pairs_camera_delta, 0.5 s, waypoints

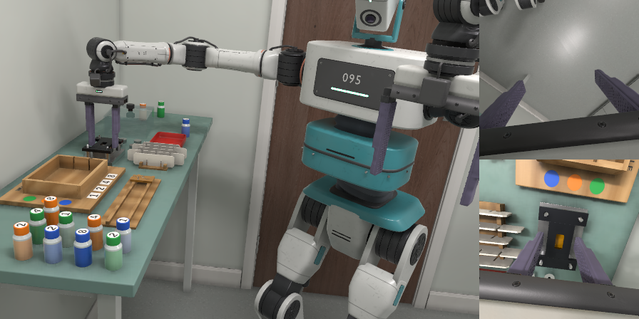R -390 -50 1222, -9 93 34, -99 -10 2, 56. L 276 32 653, -9 94 34, 73 29 -61, 128. Base. Camera 457, 9 -94 -34

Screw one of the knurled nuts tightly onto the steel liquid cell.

R: position x=+2 y=-23 z=+0 rotation rx=-0.1 ry=+0.0 rz=+0.2 grip=-22 | L: position x=+1 y=+0 z=+0 | base forward=+0 left=+0 turn_left=+0.0
